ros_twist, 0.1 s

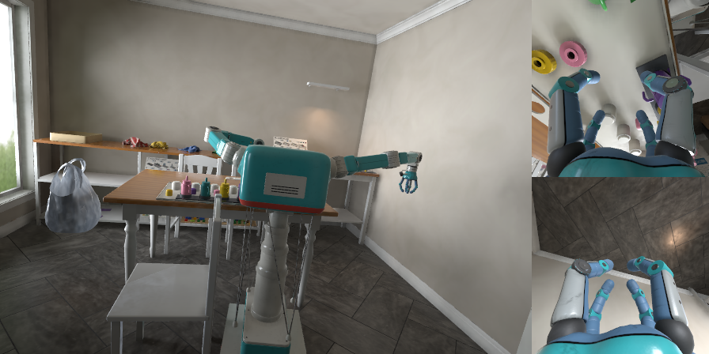R 306 -803 193, -1 1 -100, 95 -32 -1, 31, tips 0 -22 123, 22 0 123, 0 22 123, -22 0 123. L 399 149 158, 0 0 -100, -89 -45 0, 74, tips 0 44 123, 44 0 123, 0 -44 123, -45 0 123. Base. Camera -1401 133 509, 98 -3 -19, -1 -99 12

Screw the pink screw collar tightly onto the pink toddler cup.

right_twist: {linear: {x: 0.000, y: 0.000, z: 0.000}, angular: {x: 0.00, y: 0.00, z: 0.00}}
right_gripper: {position: 0.031}
right_thumb: {thumb_x: 0.000, thumb_y: 0.000, thumb_z: 0.000}
right_index: {index_x: 0.000, index_y: 0.000, index_z: 0.000}
right_middle: {middle_x: 0.000, middle_y: 0.000, middle_z: 0.000}
right_ring: {ring_x: 0.000, ring_y: 0.000, ring_z: 0.000}
left_twist: {linear: {x: 0.106, y: -0.075, z: -0.023}, angular: {x: 0.01, y: 0.03, z: 1.52}}
left_gripper: {position: 0.074}
left_thumb: {thumb_x: 0.000, thumb_y: 0.000, thumb_z: 0.000}
left_index: {index_x: 0.000, index_y: 0.000, index_z: 0.000}
left_middle: {middle_x: 0.000, middle_y: 0.000, middle_z: 0.000}
left_ring: {ring_x: 0.000, ring_y: 0.000, ring_z: 0.000}
cmd_vel: {linear: {x: 0.000, y: 0.000}, angular: {z: 0.00}}
